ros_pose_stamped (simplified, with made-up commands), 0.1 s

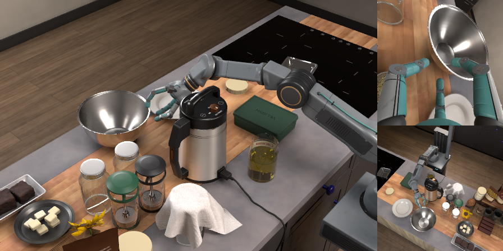R 833 284 129, 44 64 -63, 87 -49 10, 52, tips 0 -34 147, 30 17 147, -30 17 147. Camera -213 1278 1235, 52 -58 -63, -74 -67 1
pose: {position: {x: 0.8331, y: 0.2838, z: 0.1295}, orientation: {x: -0.768, y: -0.472, z: -0.394, w: 0.177}}
gripper: {position: 0.0519}
thumb: {thumb_x: 0.0000, thumb_y: -0.0337, thumb_z: 0.1469}
index: {index_x: 0.0296, index_y: 0.0168, index_z: 0.1466}
middle: {middle_x: -0.0296, middle_y: 0.0171, middle_z: 0.1468}

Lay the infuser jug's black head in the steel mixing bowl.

pose: {position: {x: 0.8391, y: 0.2926, z: 0.1219}, orientation: {x: -0.769, y: -0.469, z: -0.397, w: 0.178}}
thumb: {thumb_x: 0.0000, thumb_y: -0.0338, thumb_z: 0.1469}
index: {index_x: 0.0298, index_y: 0.0168, index_z: 0.1466}
middle: {middle_x: -0.0297, middle_y: 0.0167, middle_z: 0.1471}
